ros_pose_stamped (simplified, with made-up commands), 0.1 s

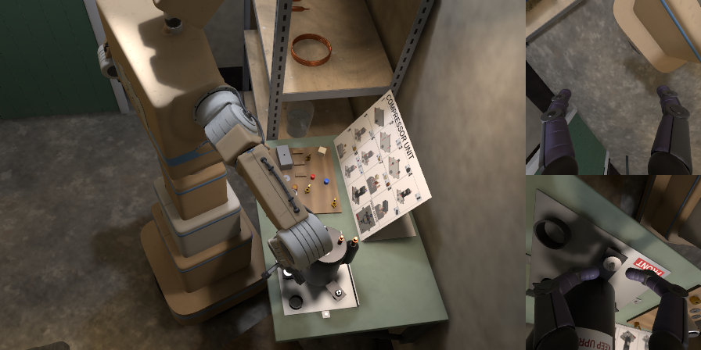R 115 -462 841, 18 2 -98, -15 99 -1, 35, tips 0 -27 130, 0 24 131. L 39 355 642, 7 6 -100, -69 -72 -9, 126, tips 0 74 146, 0 -73 147. Base. Camera -252 -864 2181, 29 46 -84, 88 -48 4
right_pose: {position: {x: 0.1152, y: -0.4623, z: 0.8412}, orientation: {x: -0.076, y: 0.993, z: 0.004, w: 0.089}}
right_gripper: {position: 0.0349}
right_thumb: {thumb_x: 0.0000, thumb_y: -0.0273, thumb_z: 0.1302}
right_index: {index_x: 0.0000, index_y: 0.0243, index_z: 0.1308}
left_pose: {position: {x: 0.0395, y: 0.3549, z: 0.6424}, orientation: {x: -0.928, y: 0.370, z: -0.020, w: 0.042}}
left_gripper: {position: 0.1261}
left_thumb: {thumb_x: 0.0000, thumb_y: 0.0741, thumb_z: 0.1459}
left_index: {index_x: 0.0000, index_y: -0.0733, index_z: 0.1470}
base: {forward: 0.0000, left: 0.0000, turn_left: 0.000}

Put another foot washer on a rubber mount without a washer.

right_pose: {position: {x: 0.1093, y: -0.4403, z: 0.8624}, orientation: {x: -0.122, y: 0.989, z: 0.007, w: 0.088}}
right_gripper: {position: 0.0402}
right_thumb: {thumb_x: 0.0000, thumb_y: -0.0292, thumb_z: 0.1302}
right_index: {index_x: 0.0000, index_y: 0.0279, index_z: 0.1307}
left_pose: {position: {x: 0.0393, y: 0.3550, z: 0.6423}, orientation: {x: -0.928, y: 0.370, z: -0.020, w: 0.041}}
left_thumb: {thumb_x: 0.0000, thumb_y: 0.0750, thumb_z: 0.1456}
left_index: {index_x: 0.0000, index_y: -0.0735, index_z: 0.1471}
base: {forward: 0.0002, left: 0.0001, turn_left: 0.000}
